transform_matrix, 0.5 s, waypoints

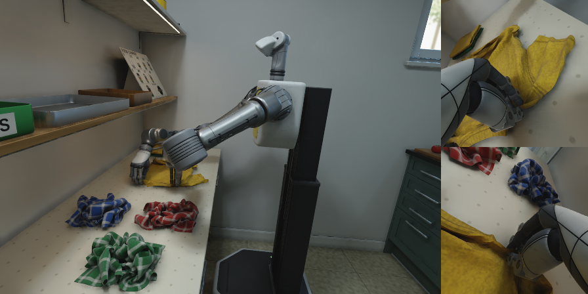R 652 67 815, 1 4 -100, 17 98 4, 0, tips 18 48 130, 24 61 134, 7 59 133, -11 61 132. L 477 63 817, 1 -4 -100, -18 98 -4, 0, tips 18 -45 132, 25 -61 135, 6 -60 135, -11 -57 132. Base. Camera 215 1144 1313, 6 -96 -26, -99 -8 7
right matrix: -0.985 0.174 0.007 0.652 0.174 0.984 0.035 0.067 -0.001 0.036 -0.999 0.815; gripper: 0.000; thumb: 0.018 0.048 0.130; index: 0.024 0.061 0.134; middle: 0.007 0.059 0.133; ring: -0.011 0.061 0.132
left matrix: -0.984 -0.176 0.014 0.477 -0.177 0.984 -0.037 0.063 -0.007 -0.039 -0.999 0.817; gripper: 0.000; thumb: 0.018 -0.045 0.132; index: 0.025 -0.061 0.135; middle: 0.006 -0.060 0.135; ring: -0.011 -0.057 0.132
base: 0.000 0.000 0.000

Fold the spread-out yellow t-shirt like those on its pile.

right matrix: -0.985 0.173 0.007 0.652 0.173 0.984 0.035 0.067 -0.001 0.036 -0.999 0.810; thumb: 0.018 0.057 0.127; index: 0.023 0.049 0.131; middle: 0.006 0.055 0.132; ring: -0.011 0.056 0.132
left matrix: -0.984 -0.177 0.013 0.477 -0.178 0.983 -0.036 0.063 -0.006 -0.037 -0.999 0.814; thumb: 0.018 -0.047 0.132; index: 0.024 -0.057 0.134; middle: 0.007 -0.058 0.134
